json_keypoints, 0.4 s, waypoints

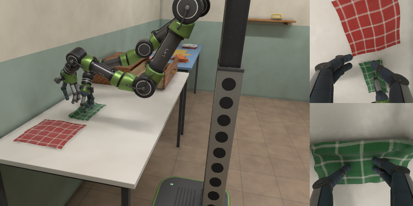R 672 9 22, 0 0 -100, 0 -100 0, 49, tips 0 -33 146, 12 33 147, -12 33 147. L 645 220 161, 0 0 -100, 93 -37 1, 41, tips 0 30 146, 12 -29 147, -12 -29 147. Base. Camera -43 1327 642, 21 -91 -37, -97 -23 3
{"right": {"points": [672.3, 9.4, 142.3, 672.2, 43.3, 22.2, 672.4, -25.6, 22.5], "thumb": [0.0, -33.3, 146.1], "index": [11.5, 32.8, 146.9], "middle": [-11.5, 32.7, 146.9]}, "left": {"points": [644.3, 220.6, 280.6, 673.4, 208.9, 160.8, 616.4, 231.7, 160.4], "thumb": [0.0, 29.8, 145.6], "index": [11.5, -28.5, 146.7], "middle": [-11.5, -28.8, 146.9]}, "base": [0.0, 0.0, 0.000]}

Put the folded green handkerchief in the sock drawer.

{"right": {"points": [673.3, 8.0, 137.0, 672.4, 42.9, 17.2, 672.7, -25.8, 16.8], "thumb": [0.0, -32.8, 146.1], "index": [11.5, 33.1, 146.9], "middle": [-11.5, 32.9, 146.9]}, "left": {"points": [644.5, 220.5, 280.4, 673.5, 208.9, 160.5, 616.7, 231.7, 160.2], "thumb": [0.0, 30.0, 145.6], "index": [11.5, -28.7, 146.7], "middle": [-11.5, -29.0, 146.9]}, "base": [0.1, 0.3, 0.000]}
